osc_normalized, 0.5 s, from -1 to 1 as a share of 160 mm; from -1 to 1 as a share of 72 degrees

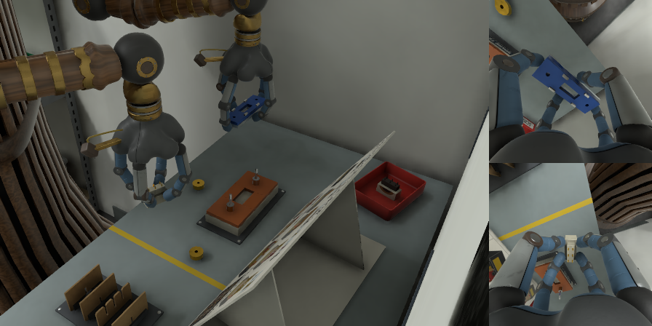R 239 -276 894, 0 0 -100, 36 93 0, 32, tips 0 -26 178, 26 2 178, 2 25 178, -26 -2 178. L 479 -30 911, 0 1 -100, -71 71 1, 43, tips 0 31 179, 78 0 179, 0 -31 179, -77 0 179. Base. Camera 246 -990 1485, 19 78 -60, 97 -22 2

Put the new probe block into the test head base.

[0.523, 0.045, 0.245, -0.002, 0.002, 0.138, 0.82, 0.000, 0.000, 0.000, 0.001, -0.012, 0.002, -0.006, 0.001, 0.001, 0.000, 0.000, 0.000, 0.000, 0.000, 0.000, 0.000, 0.000, 0.000, 0.72, 0.000, 0.000, 0.000, 0.000, 0.000, 0.000, 0.000, -0.010, 0.002, -0.006, 0.006, 0.000, 0.000, 0.000, 0.000]
